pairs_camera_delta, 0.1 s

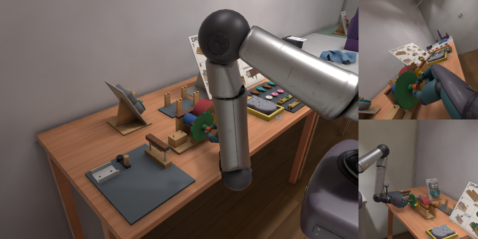R 101 36 894, -59 -15 80, 72 -55 42, 5, tips 14 32 124, 16 59 125, 7 46 62, -10 44 55, -22 42 50. Base. Camera 556, 0 -86 -52

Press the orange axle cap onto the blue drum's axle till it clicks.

position x=+1 y=+1 z=+0 rotation rx=+0.0 ry=+0.0 rz=-0.1 grip=-5 thumb thumb_x=+1 thumb_y=+8 thumb_z=-3 index index_x=+1 index_y=-8 index_z=-3 middle middle_x=+0 middle_y=+0 middle_z=+0 ring ring_x=+0 ring_y=+0 ring_z=+0 little little_x=+0 little_y=+0 little_z=+0 | base forward=+0 left=+0 turn_left=+0.0
